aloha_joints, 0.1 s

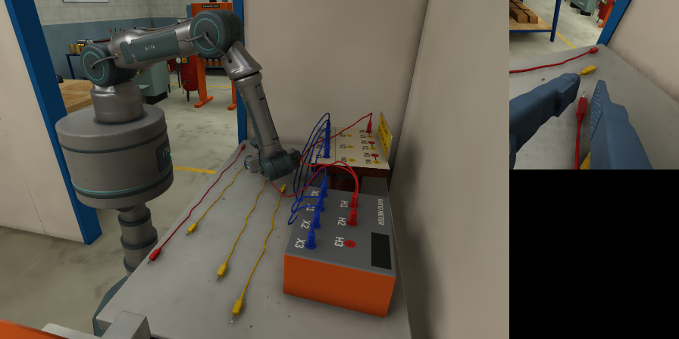R joints 24 71 89 48 83 7, 491 -6 47, -22 92 -34, 95 28 14, 20. Torso joints 310. Base. Camera 503 -1032 532, -2 89 -46, 100 1 -2
[0.425, 1.239, 1.551, 0.845, 1.451, 0.121, 0.22, 0.310, 0.000, 0.000, 0.000]

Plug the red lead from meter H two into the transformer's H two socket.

[0.424, 1.251, 1.539, 0.846, 1.450, 0.120, 0.22, 0.310, 0.000, 0.000, 0.000]
